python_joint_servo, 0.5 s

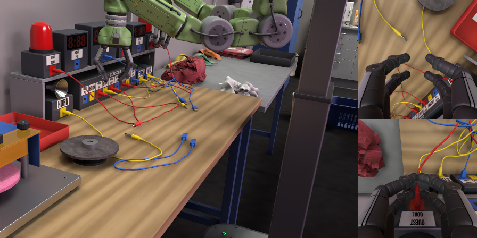R joints 12 15 61 36 124 143 20, 593 -299 177, 4 0 -100, -4 100 0, 0, tips 19 -6 144, 18 8 144, -18 11 146, -18 -12 146. L joints 30 -18 88 47 112 158 -68, 438 399 180, 1 0 -100, 87 50 0, 27, tips 19 22 147, 18 -21 146, -18 -21 146, -18 21 146. Torso joints 764. Base. Camera -148 1423 461, 32 -89 -32, -93 -37 9
right.servo_j([0.203, 0.262, 1.072, 0.636, 2.172, 2.496, 0.355])
right.gripper.move(0.000)
right.move_thumb(0.019, -0.006, 0.144)
right.move_index(0.018, 0.008, 0.144)
right.move_middle(-0.018, 0.011, 0.146)
right.move_ring(-0.018, -0.012, 0.146)
left.servo_j([0.516, -0.316, 1.541, 0.812, 1.949, 2.754, -1.190])
left.gripper.move(0.027)
left.move_thumb(0.019, 0.022, 0.147)
left.move_index(0.018, -0.021, 0.146)
left.move_middle(-0.018, -0.021, 0.146)
left.move_ring(-0.018, 0.021, 0.146)
torso.move(0.764)
base.move(0.000, 0.000, 0.000)

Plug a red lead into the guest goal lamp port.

right.servo_j([0.202, 0.283, 1.053, 0.630, 2.179, 2.487, 0.362])
right.move_thumb(0.019, 0.001, 0.141)
right.move_index(0.018, -0.005, 0.138)
right.move_middle(-0.018, -0.006, 0.138)
right.move_ring(-0.018, 0.005, 0.139)
left.servo_j([0.515, -0.312, 1.538, 0.810, 1.948, 2.753, -1.189])
left.move_thumb(0.019, 0.022, 0.146)
left.move_index(0.018, -0.022, 0.147)
